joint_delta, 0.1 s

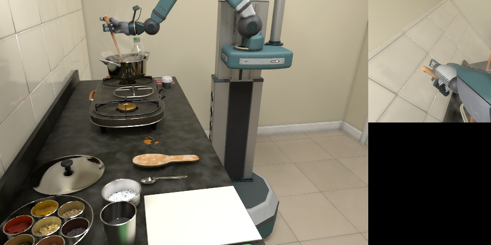R joints 93 33 111 -49 95, 54 -688 1191, 55 -83 -2, -83 -55 -13, 0, tips 54 100 78, 23 46 56, 5 45 54. Torso joints 716. Base. Camera 1446 -395 1343, -91 6 -41, 7 100 0

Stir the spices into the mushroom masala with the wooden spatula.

R499496518474505500t501500500i500502499m500503498 B500500500
